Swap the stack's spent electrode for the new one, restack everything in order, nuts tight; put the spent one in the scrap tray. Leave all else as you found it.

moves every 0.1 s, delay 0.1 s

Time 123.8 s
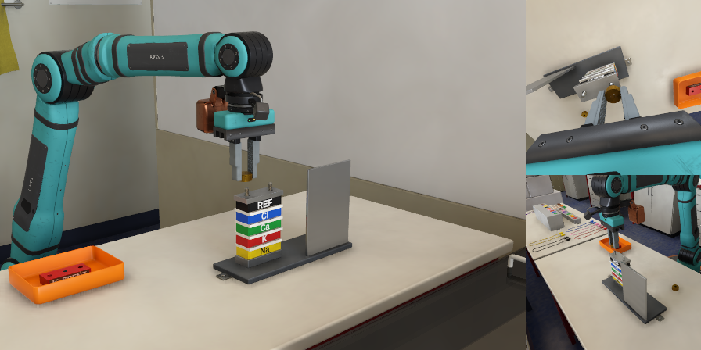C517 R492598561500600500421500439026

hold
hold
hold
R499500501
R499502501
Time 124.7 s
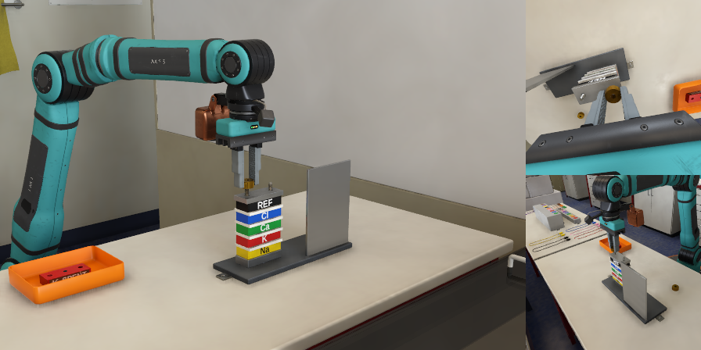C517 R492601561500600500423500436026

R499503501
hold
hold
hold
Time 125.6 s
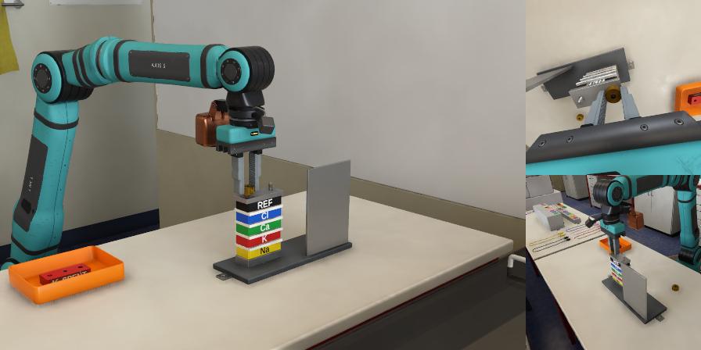C517 R492604561500600500423500436026

R500500501500545500500
R500500501500563500500
R500500501500571499500
R500500501500573499500
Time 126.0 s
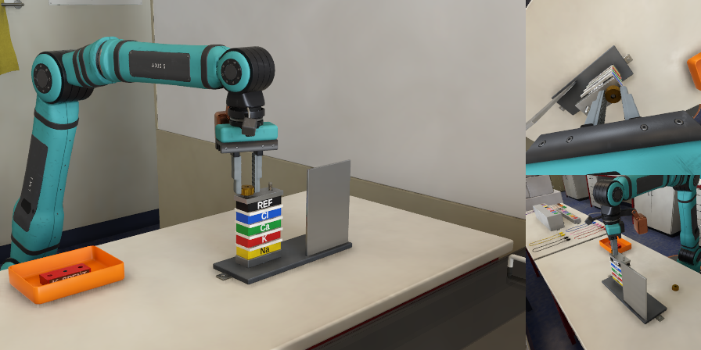C517 R492604561500600500402500479026

R500500501500574500500
R500500501500574500500
R500500501500574500500
R500500500500574500500
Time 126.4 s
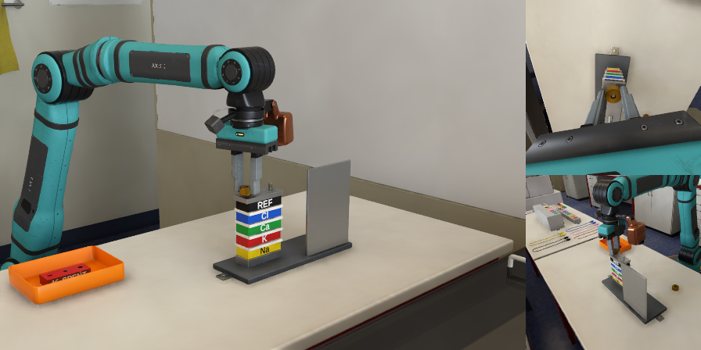C517 R493604561500600500419500559026

R500500500500573500500
R500500500500573500500
R500500500500573500500
R500500501500574500500
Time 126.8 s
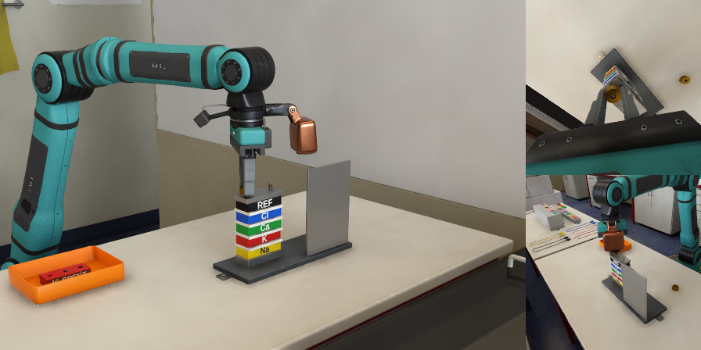C517 R493604561500600500489500599026

R499500501500574500500
R499500501500574500500
R499500501500573500500
R499500501500573500500
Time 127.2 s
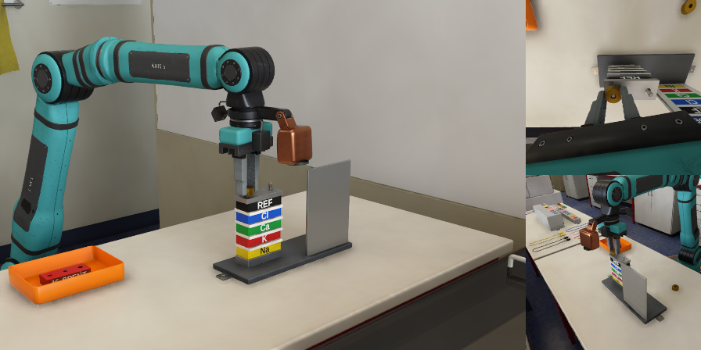C517 R493604561500600500567500575026

R499500501500573500500
R499500501500574500500
R499500501500574500500
R499500501500573500500
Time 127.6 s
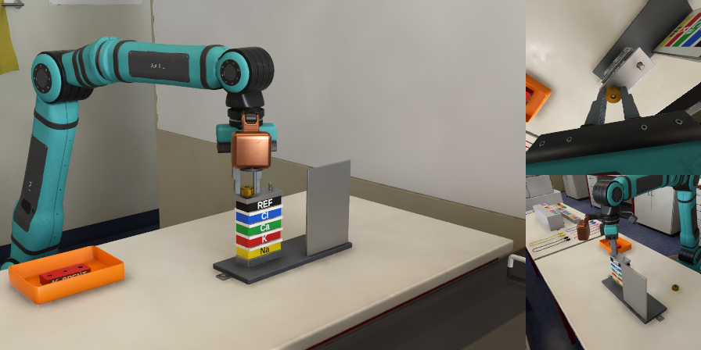C517 R492604561500600500600500501026

R499500501500573500500
R499500501500573500500
R499500501500574500500
R500500501501574500500
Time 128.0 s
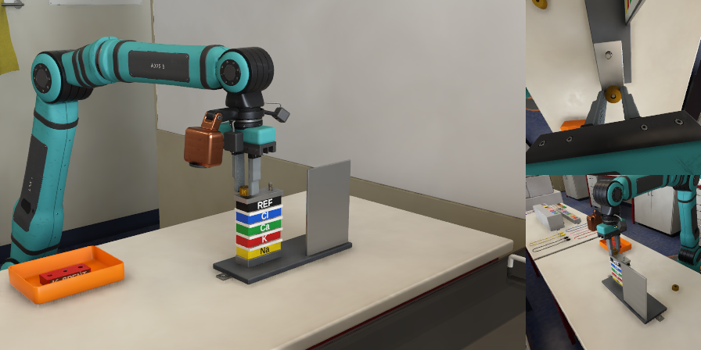C517 R492605561500600500568500427026

R500500501501573500500
R500500501501573500500
R500500501500569500500
R500500501500550500500
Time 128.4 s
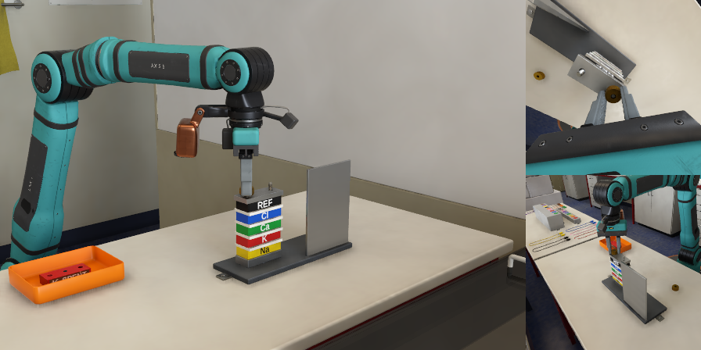C517 R492605561500600500491500400026

R500500501500528500500
hold
hold
hold
